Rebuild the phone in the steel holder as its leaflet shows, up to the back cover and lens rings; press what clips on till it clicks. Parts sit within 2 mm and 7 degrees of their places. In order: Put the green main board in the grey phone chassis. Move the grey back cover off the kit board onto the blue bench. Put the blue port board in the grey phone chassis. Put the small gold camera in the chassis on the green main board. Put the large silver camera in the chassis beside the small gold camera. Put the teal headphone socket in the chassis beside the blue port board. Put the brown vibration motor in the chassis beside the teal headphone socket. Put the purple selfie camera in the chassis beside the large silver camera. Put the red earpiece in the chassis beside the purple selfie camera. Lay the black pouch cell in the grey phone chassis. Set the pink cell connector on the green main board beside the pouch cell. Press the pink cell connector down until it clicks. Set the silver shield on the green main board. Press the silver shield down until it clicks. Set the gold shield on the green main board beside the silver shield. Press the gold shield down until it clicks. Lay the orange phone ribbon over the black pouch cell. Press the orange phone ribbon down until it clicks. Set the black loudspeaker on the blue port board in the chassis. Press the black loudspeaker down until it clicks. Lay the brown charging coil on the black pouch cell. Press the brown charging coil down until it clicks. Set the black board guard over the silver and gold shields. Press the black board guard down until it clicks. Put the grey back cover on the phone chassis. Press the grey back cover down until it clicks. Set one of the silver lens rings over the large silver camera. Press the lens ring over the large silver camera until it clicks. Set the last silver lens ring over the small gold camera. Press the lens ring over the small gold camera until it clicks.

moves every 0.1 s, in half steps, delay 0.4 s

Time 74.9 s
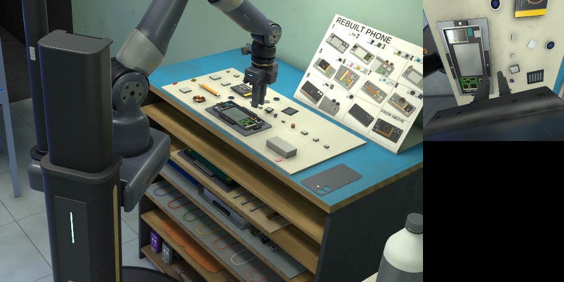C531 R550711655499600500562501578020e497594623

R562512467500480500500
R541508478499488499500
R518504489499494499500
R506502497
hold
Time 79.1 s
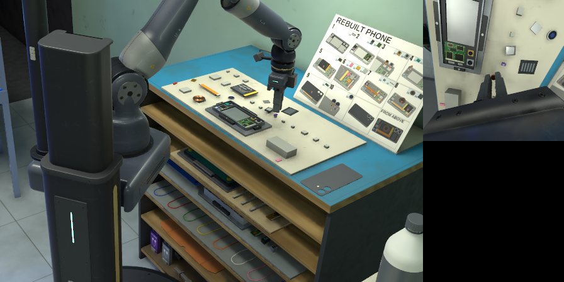C531 R560711651500600499539501592011e503597621

R427516545
R437522537
R460518523
R481510510
R493506502
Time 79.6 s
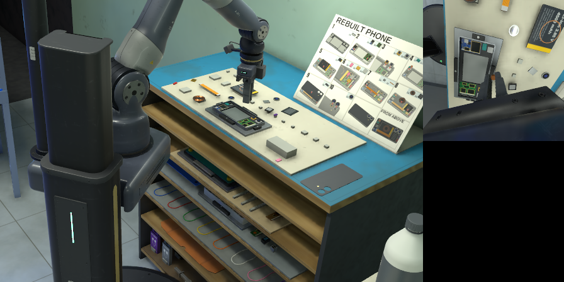C531 R538712664500600499539501592011e492593627

hold
hold
R500498500
hold
hold
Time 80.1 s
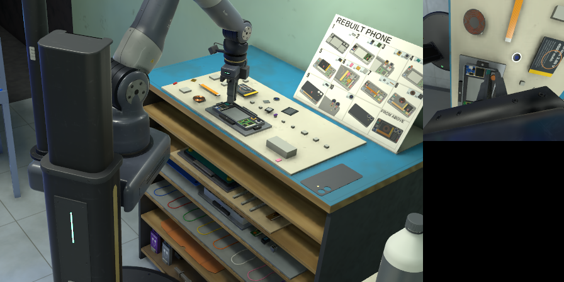C531 R528716670500600499539501592011e489593631

hold
hold
hold
R501500499
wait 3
R499502499
R499504499
hold
R500500497501500501510
R500500497501500501509
R500500500500500500500
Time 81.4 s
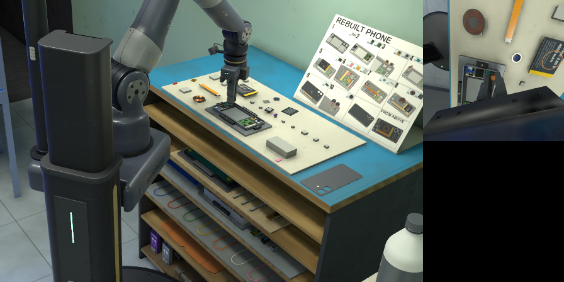C531 R528717670500600499539501592011e490594631

hold
hold
hold
R500492497500498500494
R503486497500496500500
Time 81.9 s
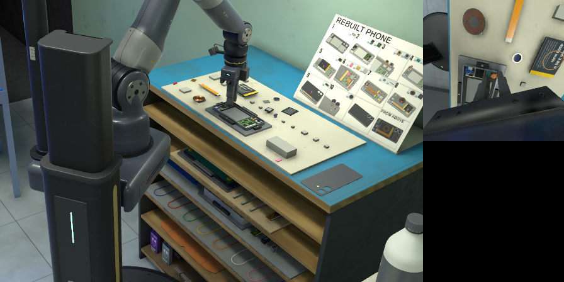C531 R528717670499600500539501592020e490594631

R512478495500490500500
R522476490500480500500
R532482488500472500500
R539490487500468500500
R540496485500466500500
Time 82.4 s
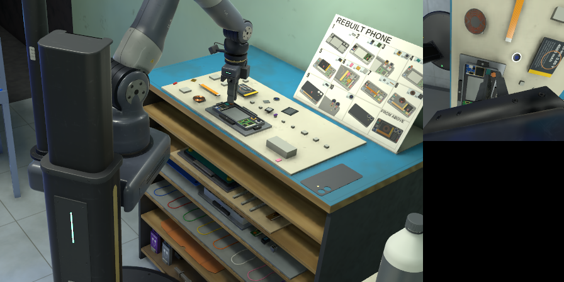C531 R529715670499600500537501593014e489593630

R540498485500464500500
R540500485500464500500
R540500485501464499500
R540500485501464499500
R540498485499464499500
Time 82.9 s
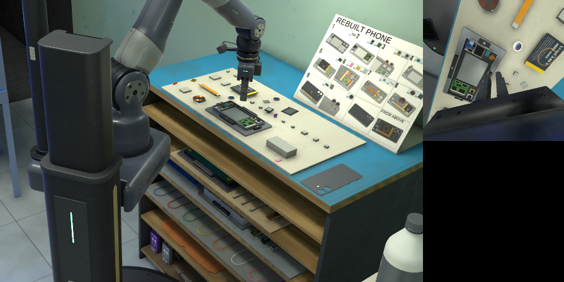C531 R538712666499600500509501600014e492593628

R540500485499464499500
R540502485500464500500
R540506485500466500500
R540508485500464500500
R537510485500466500500
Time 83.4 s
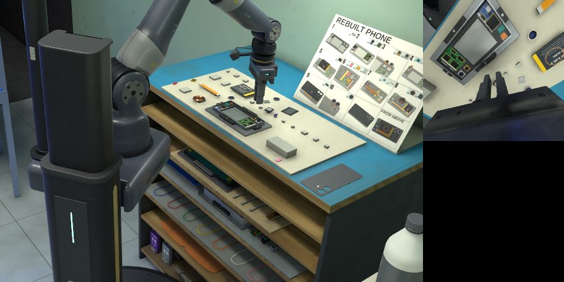C531 R550712663500600499475500597014e498596626

R532508488501470499500
R521506492501482499500
R510502495499492499500
R504500498499496499500
hold
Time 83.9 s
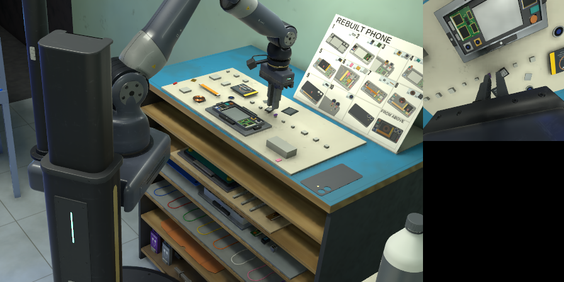C531 R560714659499600500445500584014e505600626

hold
hold
R497506494
R495514493
R497518494
R498518496
